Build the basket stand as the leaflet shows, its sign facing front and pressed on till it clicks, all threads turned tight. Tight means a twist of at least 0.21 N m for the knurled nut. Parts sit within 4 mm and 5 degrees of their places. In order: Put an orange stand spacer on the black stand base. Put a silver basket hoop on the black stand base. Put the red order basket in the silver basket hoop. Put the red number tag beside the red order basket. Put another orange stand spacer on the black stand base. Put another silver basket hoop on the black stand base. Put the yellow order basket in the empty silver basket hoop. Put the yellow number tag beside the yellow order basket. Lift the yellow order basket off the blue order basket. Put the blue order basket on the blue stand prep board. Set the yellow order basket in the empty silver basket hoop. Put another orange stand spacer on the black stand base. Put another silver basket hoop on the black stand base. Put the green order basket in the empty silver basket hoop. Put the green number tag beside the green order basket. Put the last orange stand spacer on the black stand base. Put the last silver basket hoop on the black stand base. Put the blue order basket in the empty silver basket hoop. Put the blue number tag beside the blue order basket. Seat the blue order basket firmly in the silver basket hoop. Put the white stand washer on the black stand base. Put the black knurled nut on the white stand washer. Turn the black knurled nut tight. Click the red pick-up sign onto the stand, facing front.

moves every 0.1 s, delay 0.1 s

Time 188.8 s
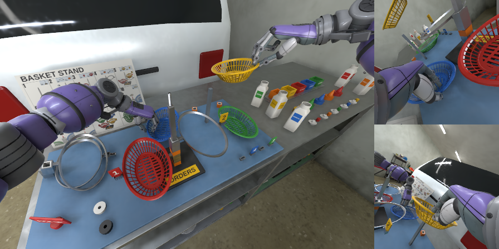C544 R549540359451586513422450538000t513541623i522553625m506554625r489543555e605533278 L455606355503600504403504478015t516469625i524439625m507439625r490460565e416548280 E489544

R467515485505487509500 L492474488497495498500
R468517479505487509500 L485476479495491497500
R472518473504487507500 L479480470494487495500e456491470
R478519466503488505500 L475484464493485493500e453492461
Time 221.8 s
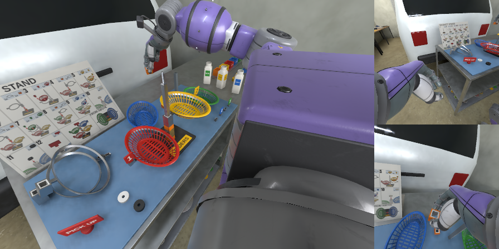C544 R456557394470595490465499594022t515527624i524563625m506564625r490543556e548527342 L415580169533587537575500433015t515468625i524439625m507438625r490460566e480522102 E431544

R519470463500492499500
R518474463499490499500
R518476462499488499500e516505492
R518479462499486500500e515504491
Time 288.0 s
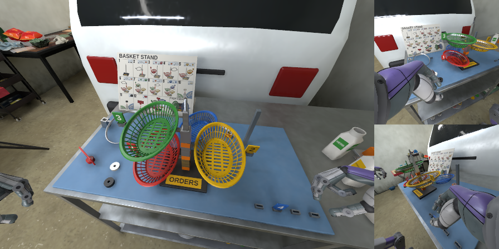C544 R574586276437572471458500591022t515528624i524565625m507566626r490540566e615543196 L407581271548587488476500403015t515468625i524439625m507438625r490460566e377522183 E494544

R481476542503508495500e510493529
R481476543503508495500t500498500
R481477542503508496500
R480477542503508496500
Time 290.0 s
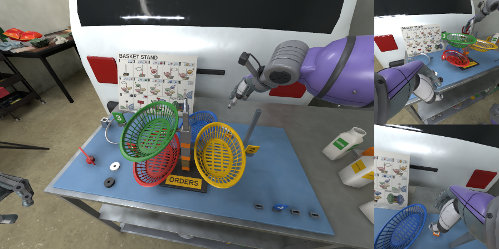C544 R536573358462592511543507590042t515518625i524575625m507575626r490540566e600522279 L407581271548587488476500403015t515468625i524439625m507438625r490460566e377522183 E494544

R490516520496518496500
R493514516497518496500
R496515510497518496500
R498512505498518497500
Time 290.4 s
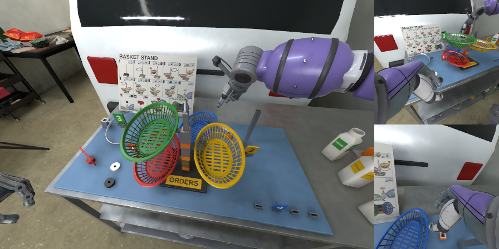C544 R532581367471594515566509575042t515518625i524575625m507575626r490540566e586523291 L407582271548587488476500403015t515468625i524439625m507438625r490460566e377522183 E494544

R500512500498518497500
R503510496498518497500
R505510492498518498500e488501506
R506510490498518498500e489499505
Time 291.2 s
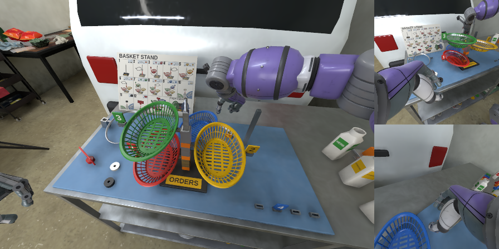C544 R536590363487597521596507528042t515518625i524575625m507575626r490540566e573525298 L407581271548587488476500403015t515468625i524439625m507438625r490460566e377522183 E494544

R506509490498518498500
R507509489498518498500
R507509490498518498500
R506510490498518498500
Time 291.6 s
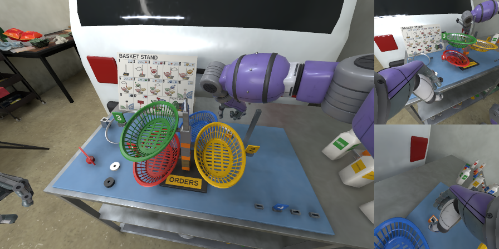C544 R539594359495598520600504501042t515518625i524575625m507575626r490540566e569529300 L407581271548587488476500403015t515468625i524439625m507438625r490460566e377522183 E494544

R506510490498518497500e489506503
R506511491498517498500
R505517495498512499500
R504522499499506499500
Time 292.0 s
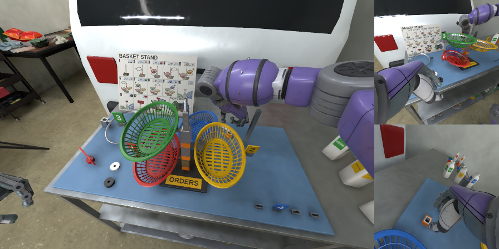C544 R542598354504598518597501474042t515518625i524575625m507575626r490540566e565532301 L407581271548587488476500403015t515468625i524439625m507438625r490460566e377522183 E494544

R502515501
R501506500500501500500
hold
hold
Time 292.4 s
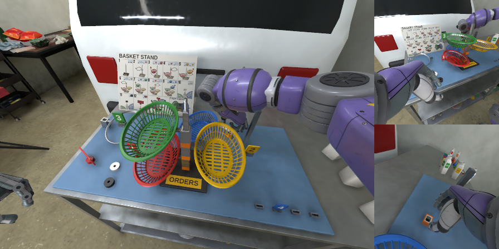C544 R543604354506598517595500468042t515518625i524575625m507575626r490540566e563536301 L407581271548587488476500403015t515468625i524439625m507438625r490460566e377522183 E494544

R500504501
R500509502500501500500
R500515503500502500500
R501518504500503500500
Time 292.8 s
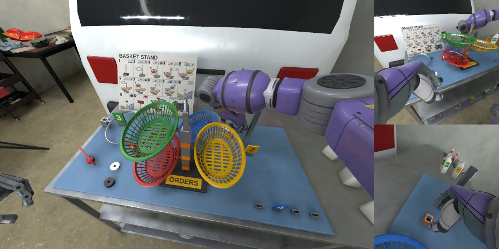C544 R543606354506598516595500467042t515518625i524575625m507575626r490540566e562538301 L407581271548587488476500403015t515468625i524439625m507438625r490460566e377522183 E494544

R502517503
R501514503
R500510502
R500506501
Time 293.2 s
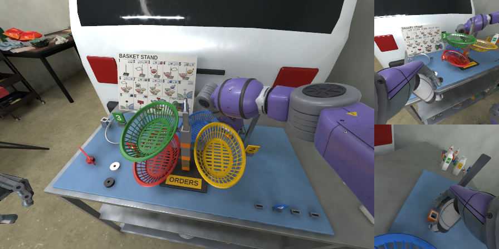C544 R543614356506599516594500465042t515518625i524575625m507575626r490540566e559542301 L407581271548587488476500403015t515468625i524439625m507438625r490460566e377522183 E494544

hold
R500501500
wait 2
Rt500506500i500496500m500494500
hold
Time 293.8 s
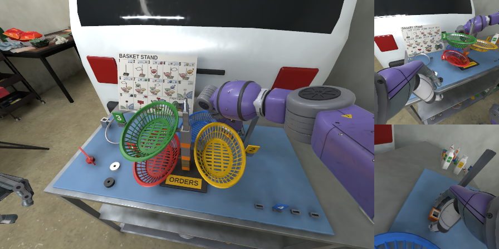C544 R543615356506598516594500465042t515518625i524575625m507575626r490540566e558543301 L407581271548587488476500403015t515468625i524439625m507438625r490460566e377522183 E494544

Rt500506500i500496500
Rt500505500i500496500m500494500
Rt500505500i500496500m500494500
Rt500504500i500496500m500494500
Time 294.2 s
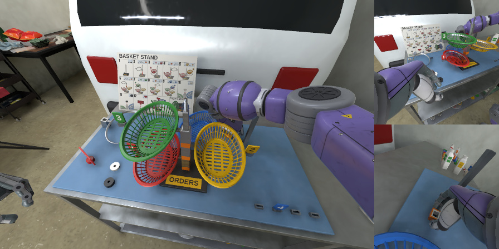C544 R543615356506598516594500465029t515525625i524570625m507569626r490540566e558543301 L407581271548587488476500403015t515468625i524439625m507438625r490460566e377522183 E494544

Rt500500499i500496500m500499499
Ri500496500
Ri500495500
Rt500503500i500499500m499498500
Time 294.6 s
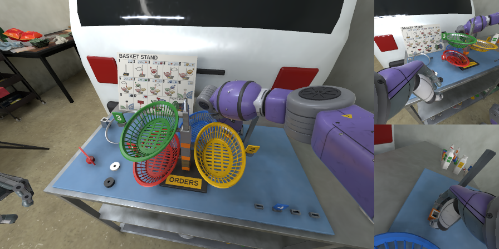C544 R543615356506598516594500465025t515526624i524566625m507566625r490540566e558543301 L407581271548587488476500403015t515468625i524439625m507438625r490460566e377522183 E494544

Rt501512498i499497499m499494499r500500498
Rt502520495i499494498m499491497r500500497
R500498500t502521494i499491497m500490496
R500494500i499490497m500489496r500500497
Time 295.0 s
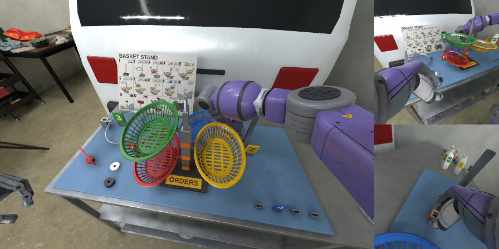C544 R543615356506598516594500465023t515527624i523565625m506565625r490540564e558543301 L407581271548587488476500403015t515468625i524439625m507438625r490460566e377522183 E494544

R500487500r500500497e503490501
R500481500e504486501
R501479500r500500497
R501484500
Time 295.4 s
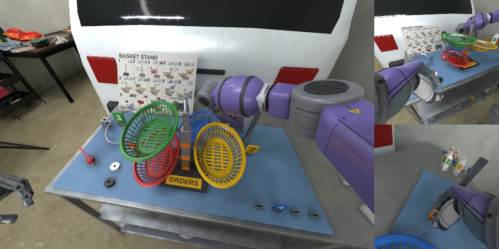C544 R543610356506598516594500465022t515528624i524565625m507564625r490540561e559540302 L407581271548587488476500403015t515468625i524439625m507438625r490460566e377522183 E494544

R500491500
Rr500501498
hold
hold
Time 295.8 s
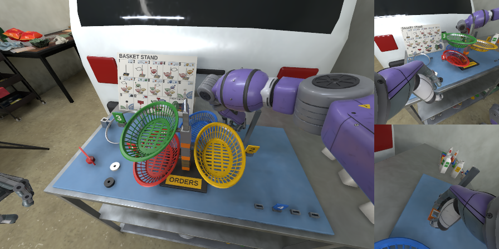C544 R544606356506598516594500465022t515528624i524565625m507564625r490541558e561537302 L407581271548587488476500403015t515468625i524439625m507438625r490460566e377522183 E494544

R497493499500497500500r500501499
R493484499500492500500
R490475499500488500500
R488469498500484500500r500501499
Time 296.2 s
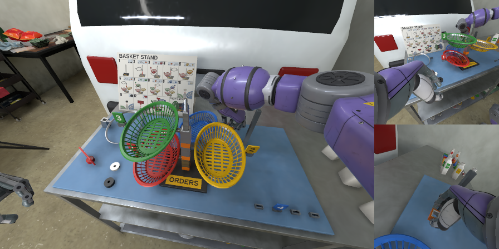C544 R542602356505598517595500470022t515528624i524565625m507564625r490542557e562535302 L407581271548587488476500403015t515468625i524439625m507438625r490460566e377522183 E494544

R486465498500482500500e508476499
R486465498500482500500
R486466498500483500500
R486465499500482501500
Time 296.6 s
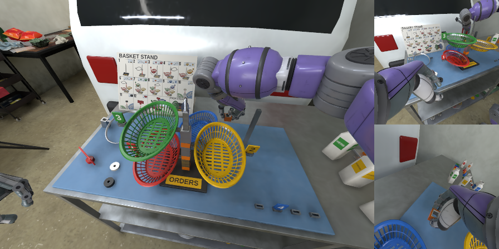C544 R536587355501598518600500496022t515528624i524565625m507564625r490543556e566526301 L407581271548587488476500403015t515468625i524439625m507438625r490460566e377522183 E494544

R486465499499482500500
R486466498499483500500e505479496
R485466497500482500500e504478495
R486468496500482501500e506480494
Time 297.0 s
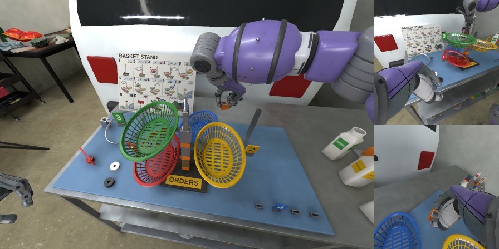C544 R530572354496599517597500523022t515528624i524565625m507564625r490543556e568517299 L407581271548587488476500403015t515468625i524439625m507438625r490460566e377522183 E494544

R485469493500482501500
R484471490500482500500
R483473487500482500500
R483475485499483500500
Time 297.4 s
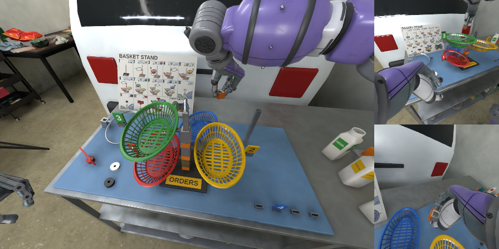C544 R523559351491598515588501548022t515528624i524565625m507564625r490543556e571510296 L407581271548587488476500403015t515468625i524439625m507438625r490460566e377522183 E494544

R483478482499483500500
R482479479499482501500
R482482476499482501500
R482483474499482500500e506489493
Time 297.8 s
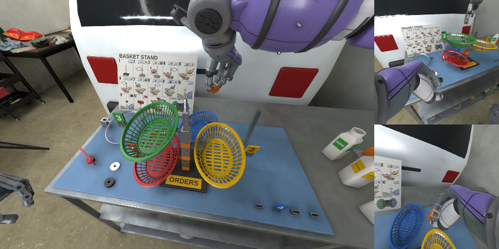C544 R515549343487599511572501570022t515528624i524565625m507564625r490543556e573505294 L407581271548587488476500403015t515468625i524439625m507438625r490460566e377522183 E494544

R481484473499482500500e503487493
R481484473499482500500e502491495
R481484474499482500500e502493496
R481484473499482501500
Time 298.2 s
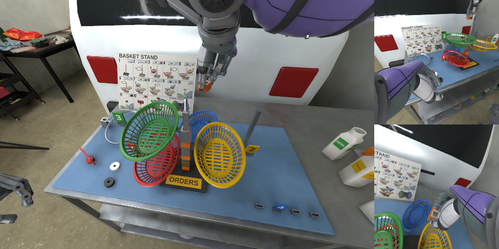C544 R507541332485599507550502587022t515528624i524565625m507564625r490543556e575500291 L407581271548587488476500403015t515468625i524439625m507438625r490460566e377522183 E494544

R481483473499482501500
R482485474499483500500
R484493478499485500500
R488500484499489500500
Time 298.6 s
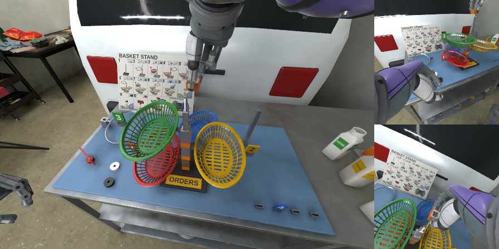C544 R498534320484599501525503597022t515528624i524565625m507564625r490543556e575497290 L407581271548587488476500403015t515468625i524439625m507438625r490460566e377522183 E494544

R494502491499494500500
R498501497
hold
hold
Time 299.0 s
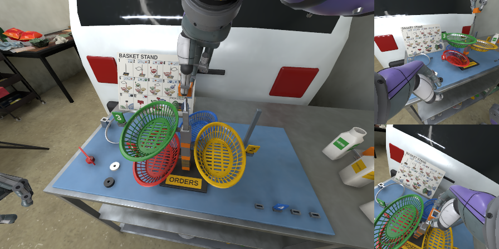C544 R495534315484599499515504599022t515528624i524565625m507564625r490543556e574497290 L407581271548587488476500403015t515468625i524439625m507438625r490460566e377522183 E494544

R500504500502500501500
R500509500504500501500
R500516500504499501500
R500522500e502507502
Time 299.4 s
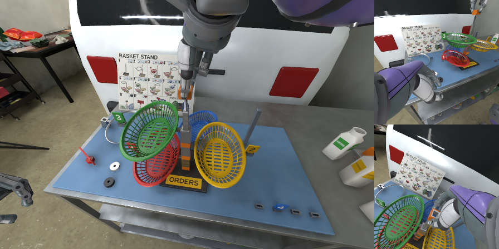C544 R495537315483598502515500599022t515528624i524565625m507564625r490543556e575498290 L407581271548587488476500403015t515468625i524439625m507438625r490460566e377522183 E494544

R500522501
R500519501
R501517500
R501515500
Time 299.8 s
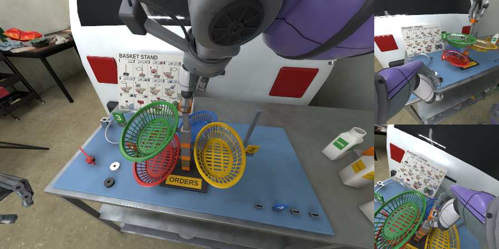C544 R495546315482598503514499599022t515528624i524565625m507564625r490543556e576502292 L407581271548587488476500403015t515468625i524439625m507438625r490460566e377522183 E494544

R500521500
R499527500
R500527500
R500523500m499489495e499509503
